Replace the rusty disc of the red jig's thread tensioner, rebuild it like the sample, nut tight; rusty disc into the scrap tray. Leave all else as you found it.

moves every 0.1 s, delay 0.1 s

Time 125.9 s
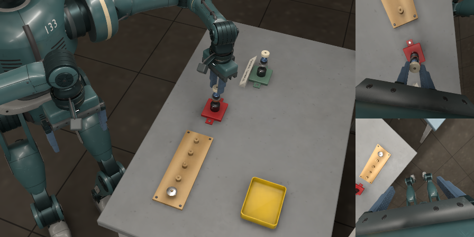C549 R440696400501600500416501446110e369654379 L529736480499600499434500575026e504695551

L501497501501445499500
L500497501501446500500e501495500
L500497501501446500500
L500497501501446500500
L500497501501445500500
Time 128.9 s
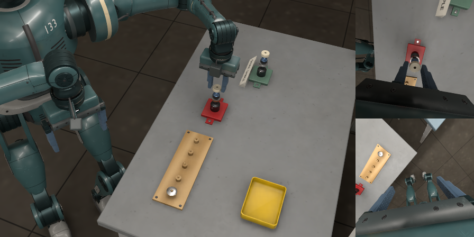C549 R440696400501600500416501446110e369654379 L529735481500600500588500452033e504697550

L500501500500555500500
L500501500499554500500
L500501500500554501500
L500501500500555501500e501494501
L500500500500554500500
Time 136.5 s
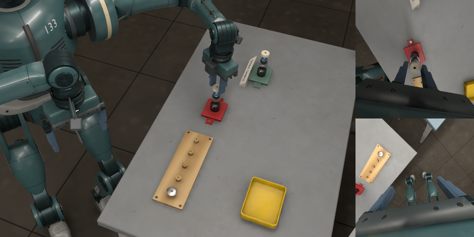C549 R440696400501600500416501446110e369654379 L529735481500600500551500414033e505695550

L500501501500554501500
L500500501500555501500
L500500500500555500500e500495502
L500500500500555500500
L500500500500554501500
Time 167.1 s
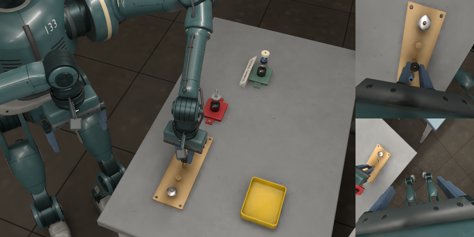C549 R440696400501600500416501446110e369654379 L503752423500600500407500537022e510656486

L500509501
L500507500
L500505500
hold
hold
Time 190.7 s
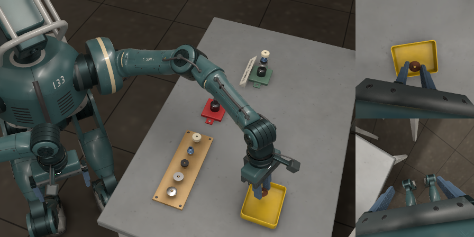C549 R424742392501600500408501461110e350700384 L555750395516598485432500427029e506696466

L499522500
L500515500
L500507500
L500502500
L500500500500500499500
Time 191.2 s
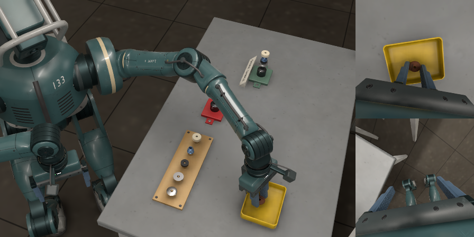C549 R424742392501600500408501461110e350700384 L555759394516598485432500427029e508699467

hold
hold
hold
L500500500500500500510
L500500500500500500507
hold
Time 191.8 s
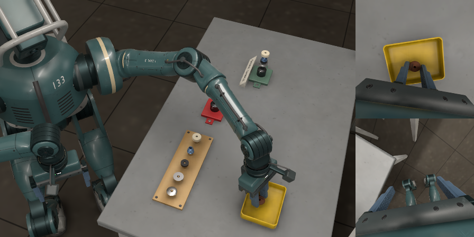C549 R424742392501600500408501461110e350700384 L555759394517597485432500427034e508699467

hold
hold
hold
L500490500
L500481500500500500506
L497476500
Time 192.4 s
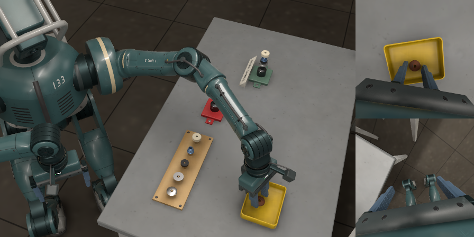C549 R424742392501600500408501461110e350700384 L555757395517597485432500427036e507699467

L492478500501503501500
L483481501503511501500
L472487502504519501500
L461492504504523501500
L453495505505525502500
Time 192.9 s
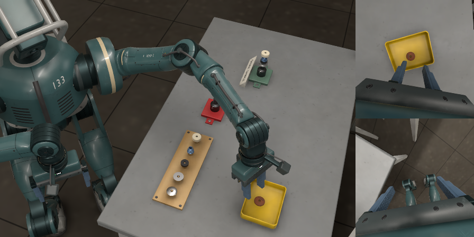C549 R424742392501600500408501461110e350700384 L547746395513598486421502439042e506693470

L448498504506527502500
L447500504506528502500
L448500505506529502500
L447499505506529502500e500498504
L449500505505526502500e500500501
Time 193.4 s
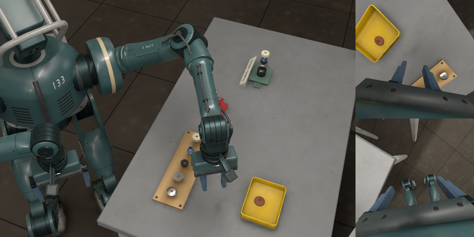C549 R424742392501600500408501461110e350700384 L519745398505599491401504488042e505687477

L452501505505524502500
L460503504504522502500
L471505503504518502500
L483507502503512501500
L492508500501506501500
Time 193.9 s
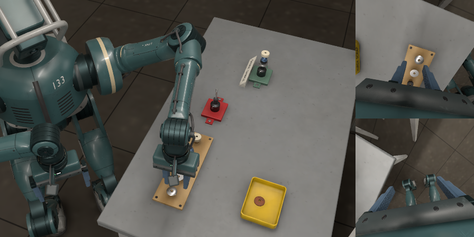C549 R424742392501600500408501461110e350700384 L496746400501600499405501532042e504686475

L498506500
hold
L501501500
hold
hold
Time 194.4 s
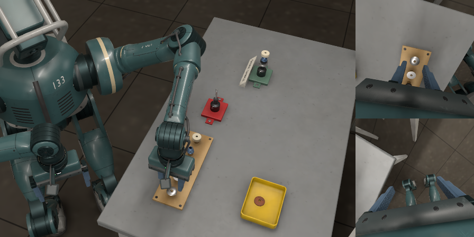C549 R424742392501600500408501461110e350700384 L493749401500600500407500537042e504687474

hold
hold
L500508500
L499516499
L499518499
L500514500
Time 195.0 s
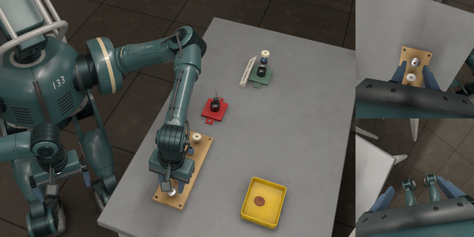C549 R424742392501600500408501461110e350700384 L493752400500600500407500537042e504688474

L500509500
hold
hold
L500500500500500500460
L500500500500500500460
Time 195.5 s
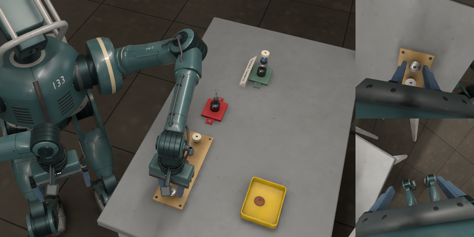C549 R424742392501600500408501461110e350700384 L493757400500600500407500537042e505689473

L500500500500500500460
hold
hold
hold
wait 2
L500490500
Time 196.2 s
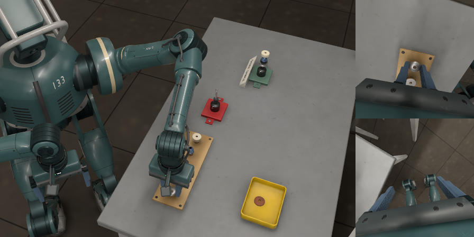C549 R424742392501600500408501461110e350700384 L493757400500600500407500537029e505689473

L501479502
L504472511
L509469522
L515472533
L518476541
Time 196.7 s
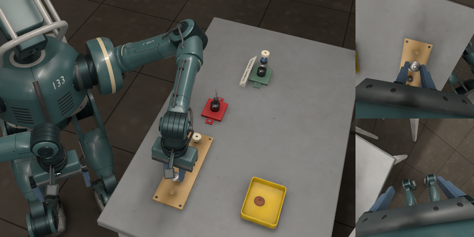C549 R424742392501600500408501461110e350700384 L496744407500600500407500537029e505686480

L520479546
L520481547
L520483547
L520485548
L521487549
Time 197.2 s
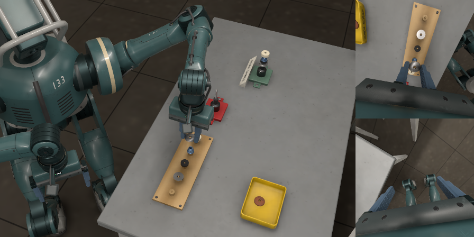C549 R424742392501600500408501461110e350700384 L507733433500600499407500537029e511691504

L521490548e505528536
L520495544e502526532
L518498540e500524527
L515499536e498519524
L513500530e494508522
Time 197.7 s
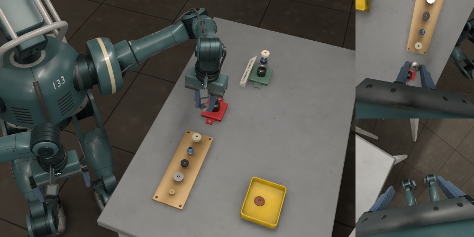C549 R424742392501600500408501461110e350700384 L518729457500600499407500537029e513706524

L512500526e491500521
L511500525e489497521
L511501527e486494523
L514503533e476484531
L515505535e471478531
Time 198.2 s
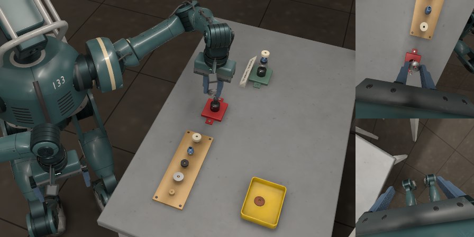C549 R424742392501600500408501461110e350700384 L525730472500600500407500537029e508708536

L510509524e476481521
L505511511e485486510
L502507504e491489504
L500502501e495491501
Le496492500
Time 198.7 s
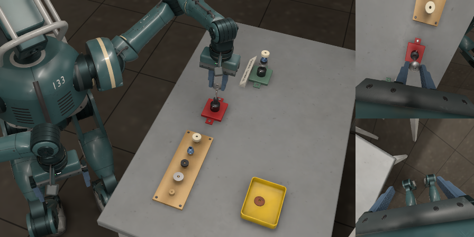C549 R424742392501600500408501461110e350700384 L529734481500600500407500537029e497699546

Le496492499
Le495492499
hold
L500500500
hold
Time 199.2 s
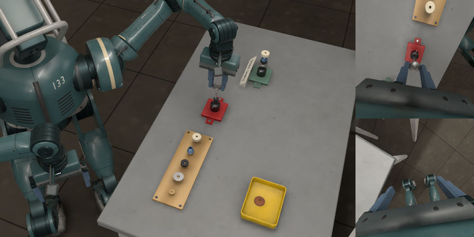C549 R424742392501600500408501461110e350700384 L528734481500600500407500537029e495695546

hold
L500502500
L500504499500501500500
L501505499
L500506500
L500506500e499498500
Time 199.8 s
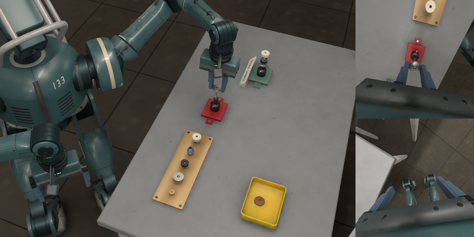C549 R424742392501600500408501461110e350700384 L529736481500600500407500537029e495695546

L500507500
L500510500
L500512500
L500514500
L499515500
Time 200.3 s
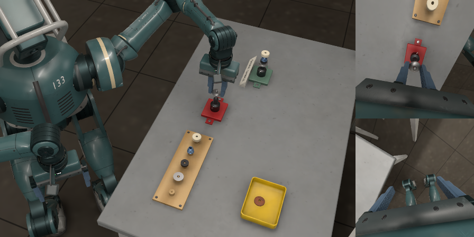C549 R424742392501600500408501461110e350700384 L529741481500600500407500537029e495696547

L500513500
L500511500
L500507500
L500503500
hold
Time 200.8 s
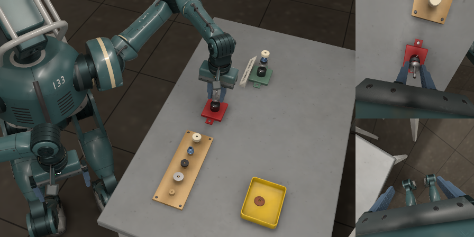C549 R424742392501600500408501461110e350700384 L529747481500600500407500537029e495697548

hold
L500500500500500500513
hold
hold
hold
hold
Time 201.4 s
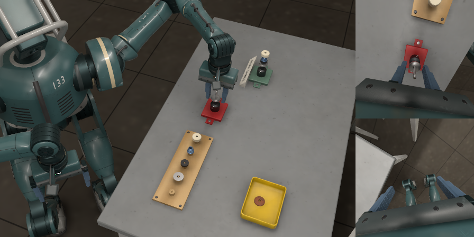C549 R424742392501600500408501461110e350700384 L529747481500600500407500537042e495697548

hold
L500491500
L500481500
L500473499
L499471496
L494477486
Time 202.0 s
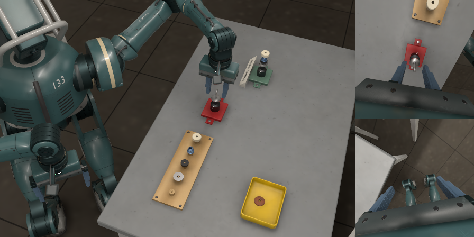C549 R424742392501600500408501461110e350700384 L529740481501600500407501537042e495696547

L488487474e510492482
L484497464e513491476
L481504457e515491471
L480509454e513489467
L479511454e509484464
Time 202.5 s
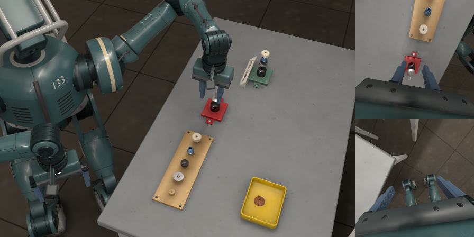C549 R424742392501600500408501461110e350700384 L522734465501600500407500537042e501692536

L480510454e505480462
L480510453e501478459
L480510453
L480510453
L480510454
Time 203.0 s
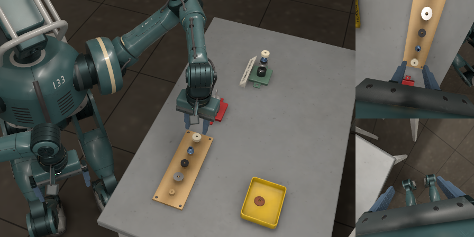C549 R424742392501600500408501461110e350700384 L510739439500600501407500537042e503681513

L480510454e499497454
L482511457e506509458
L485513463e508514464
L490513475e506511475
L495512486e505510487
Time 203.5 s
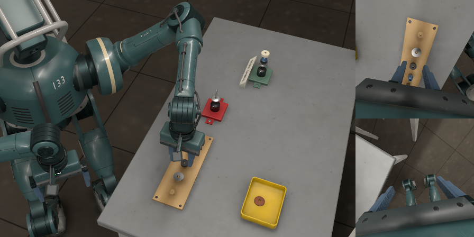C549 R424742392501600500408501461110e350700384 L500745416500600501407500538042e504681490

L498507494e505509495
L500503498e505507499
L500501500
L500501501500499500500
hold
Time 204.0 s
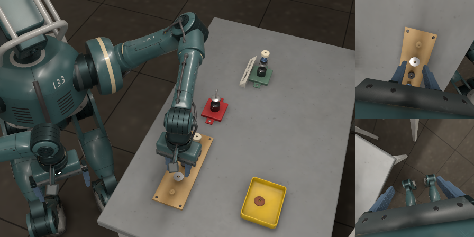C549 R424742392501600500408501461110e350700384 L498749412500600500407500538042e506685486

hold
hold
L500507500
L500515500
L500517500
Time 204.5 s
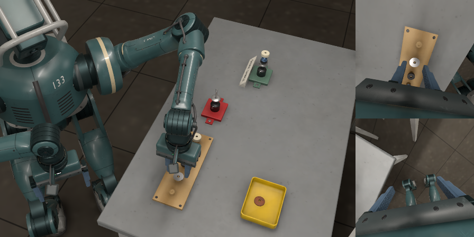C549 R424742392501600500408501461110e350700384 L498751412500600500407500537042e506685486

L500514500
L500508500
hold
hold
L500500500500501500460
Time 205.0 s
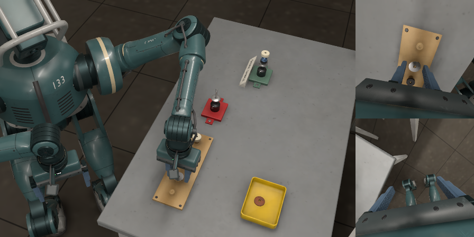C549 R424742392501600500408501461110e350700384 L498756412500600500407500537042e507687485

L500500500500501500460
L500500500500500500461
hold
hold
hold
L500490500
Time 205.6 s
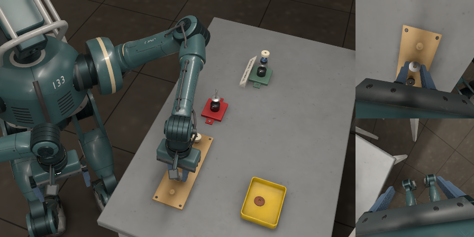C549 R424742392501600500408501461110e350700384 L498756412500600500407500537029e507687485

L501479501
L504471510
L509468521
L515470533
L519474541
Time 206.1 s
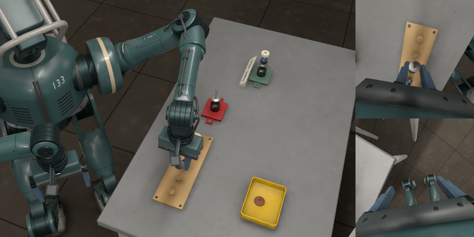C549 R424742392501600500408501461110e350700384 L500744417500600500407500537029e507685491

L520477545
L520480545
L520482546
L521485548
L522490549e502528535
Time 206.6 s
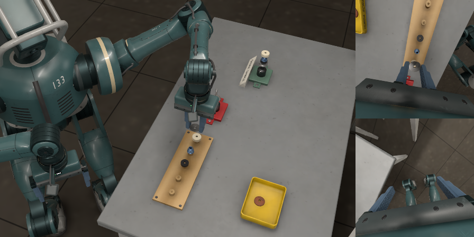C549 R424742392501600500408501461110e350700384 L511732441500600499407500537029e511694515

L522494547e500528532
L518497540e499525525
L514500532e495512520
L513500528e490502522
L514501531e484494526
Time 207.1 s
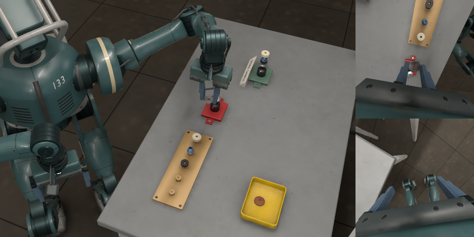C549 R424742392501600500408501461110e350700384 L521729464500600499407500537029e511708531

L516503536e475483532
L514506533e472478530
L508510521e478482519
L504510509e486487509
L502506503e492490503
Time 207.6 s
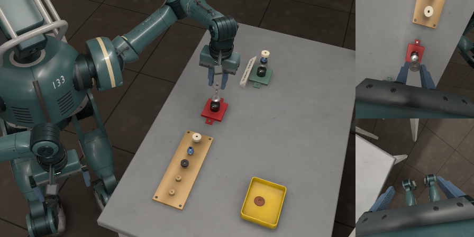C549 R424742392501600500408501461110e350700384 L528732480500600500407500537029e499701545

Le495492501
Le496492500
hold
hold
hold
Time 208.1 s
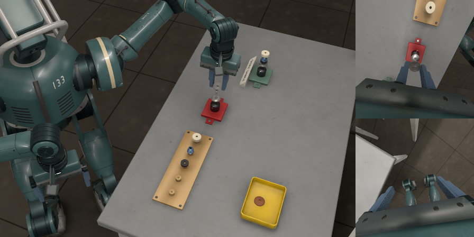C549 R424742392501600500408501461110e350700384 L529733481500600500407500537029e496696546

hold
L499502500
L498505500
L499506500
L500505500
L500506500
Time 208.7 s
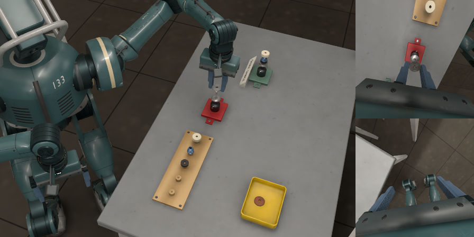C549 R424742392501600500408501461110e350700384 L529735481500600500407500537029e496697546

L500507500
L500509500
L500511500
L500512500
L499513500
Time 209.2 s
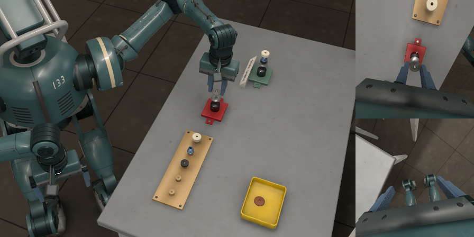C549 R424742392501600500408501461110e350700384 L529740481500600500407500537029e496698547

L499511500
L499509500
L500506500
L500503500
hold
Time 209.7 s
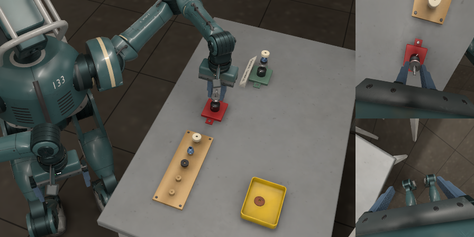C549 R424742392501600500408501461110e350700384 L529745481501600500407501537029e496699548

hold
L500501500500500500513
hold
hold
hold
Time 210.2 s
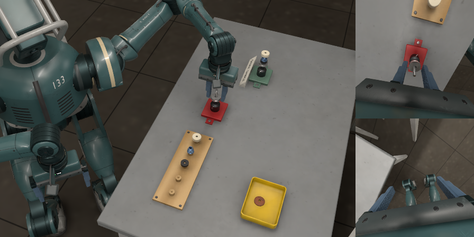C549 R424742392501600500408501461110e350700384 L529746481500600500407500537042e496699548

hold
hold
L500491500
L500482500
L499476498
L498474494500500501494e501491492
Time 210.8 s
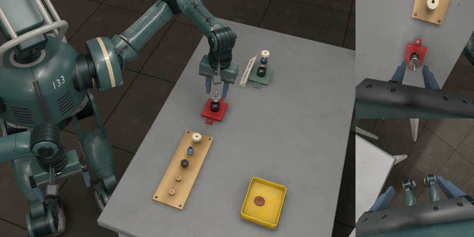C549 R424742392501600500408501461110e350700384 L528740481501600500407501537042e496698548

L493481484e500481486
L487491473e504481481
L483500463e510487476
L481507457500500500500e514491472
L480510455e513490468
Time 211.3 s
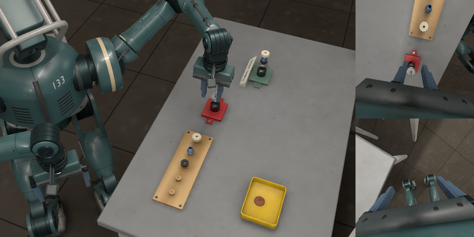C549 R424742392501600500408501461110e350700384 L522734467500600500407500537036e498691539

L480511456e511489466
L480511456e509489464
L481511456
L481512455
L481511456
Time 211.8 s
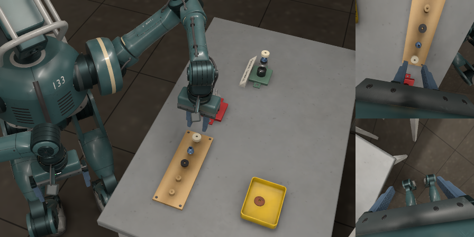C549 R424742392501600500408501461110e350700384 L511740442500600501407499537036e504684519

L482512460
L485513465
L490513476
L495512487
L498507495
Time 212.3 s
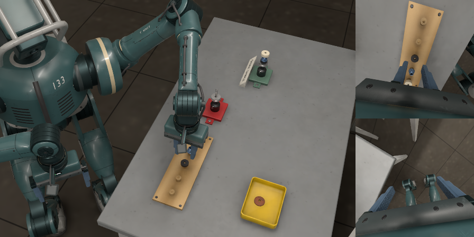C549 R424742392501600500408501461110e350700384 L503747425500600501407499537036e502678498

L500503499
hold
hold
hold
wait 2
L500508500
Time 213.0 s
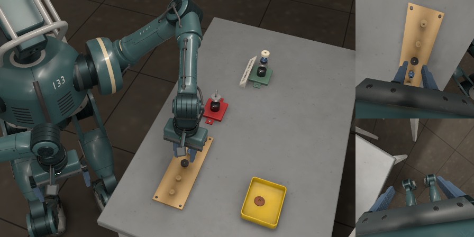C549 R424742392501600500408501461110e350700384 L503748424500600500407500537036e502678497

L500516499
L501518499
L501514500
L500508500
L500503500499500499500
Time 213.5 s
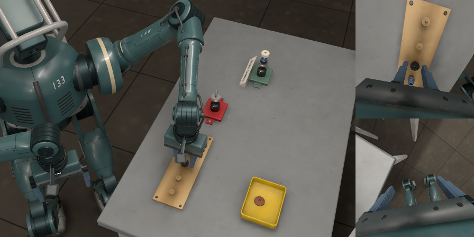C549 R424742392501600500408501461110e350700384 L503755424500600500407500537036e504680495

L500501500
hold
hold
L500500500500500500464
hold
hold
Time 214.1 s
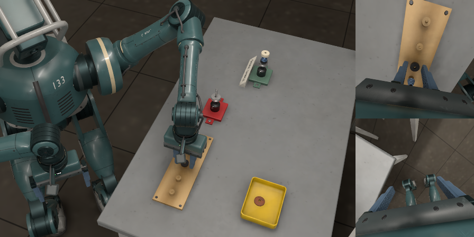C549 R424742392501600500408501461110e350700384 L503756423501600500407501537031e504680496

hold
hold
hold
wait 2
L500490500
L501479502
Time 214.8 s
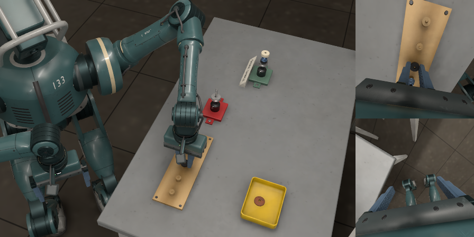C549 R424742392501600500408501461110e350700384 L503756424501600500407501537022e504680496

L504470510
L509466521
L514467532
L518471540
L520476543
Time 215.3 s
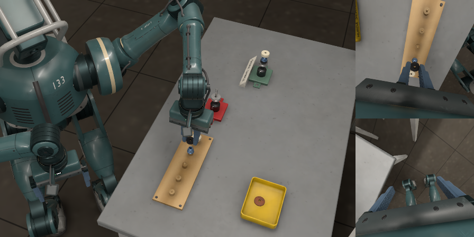C549 R424742392501600500408501461110e350700384 L508739435501600499407501537022e503680508

L520479545
L521483547
L522487548e496518536
L522493548502500500500e485504535
L521498549e480500534
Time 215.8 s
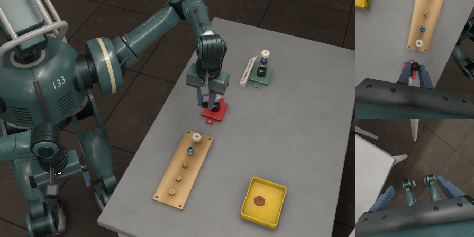C549 R424742392501600500408501461110e350700384 L519729460500600499407501537022e504691530

L520502547e483506531
L519505541e483503525
L513509528e483495516
L506511515e489495508
L502508505
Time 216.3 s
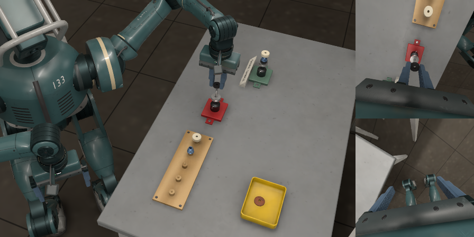C549 R424742392501600500408501461110e350700384 L528732480500600500407500537022e494691545

L501503501
hold
hold
L500501500
hold
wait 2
